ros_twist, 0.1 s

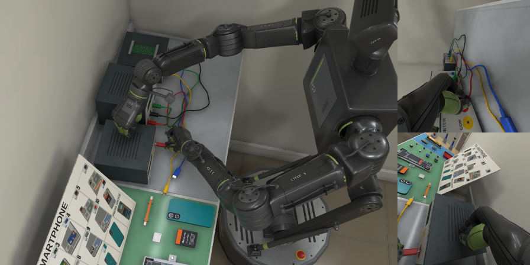R 646 -25 119, 4 4 -100, 61 79 5, 0, tips 12 39 122, 17 50 123, 7 45 63, -10 43 56, -22 42 51. L 521 -27 44, 65 -17 -74, 21 98 -4, 0, tips 19 -39 125, 16 -54 126, 6 -45 63, -10 -41 56, -22 -41 51. Base. Camera 563 750 1345, -10 -53 -84, -100 5 8

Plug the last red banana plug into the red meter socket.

right_twist: {linear: {x: 0.000, y: 0.000, z: 0.000}, angular: {x: 0.00, y: 0.00, z: 0.00}}
right_gripper: {position: 0.000}
right_thumb: {thumb_x: 0.000, thumb_y: 0.000, thumb_z: 0.000}
right_index: {index_x: 0.000, index_y: 0.000, index_z: 0.000}
right_middle: {middle_x: 0.000, middle_y: 0.000, middle_z: 0.000}
right_ring: {ring_x: 0.000, ring_y: 0.000, ring_z: 0.000}
right_little: {little_x: 0.000, little_y: 0.000, little_z: 0.000}
left_twist: {linear: {x: 0.041, y: 0.001, z: 0.008}, angular: {x: 0.00, y: 0.00, z: 0.00}}
left_gripper: {position: 0.001}
left_thumb: {thumb_x: 0.000, thumb_y: 0.000, thumb_z: 0.000}
left_index: {index_x: 0.000, index_y: 0.000, index_z: 0.000}
left_middle: {middle_x: 0.000, middle_y: 0.000, middle_z: 0.000}
left_ring: {ring_x: 0.000, ring_y: 0.000, ring_z: 0.000}
left_little: {little_x: 0.000, little_y: 0.000, little_z: 0.000}
cmd_vel: {linear: {x: 0.000, y: 0.000}, angular: {z: 0.00}}
